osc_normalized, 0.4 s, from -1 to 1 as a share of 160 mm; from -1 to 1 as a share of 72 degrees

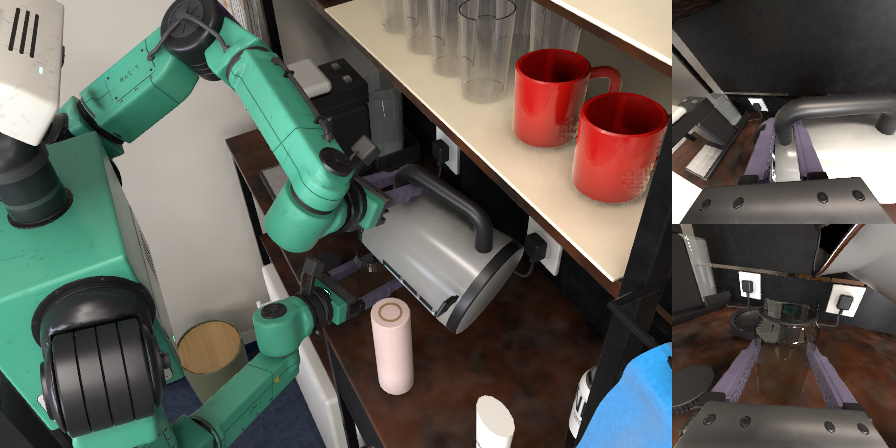R 475 87 52, 93 30 -21, 31 -95 0, 68. L 497 16 294, 81 42 -42, 38 -91 -17, 24. Camera 196 -606 864, 21 70 -68, 91 -39 -12

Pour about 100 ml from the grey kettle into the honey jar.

[0.001, -0.002, 0.000, 0.000, 0.000, 0.000, -0.44, 0.000, 0.054, 0.029, -0.044, 0.017, -0.016, 0.99]
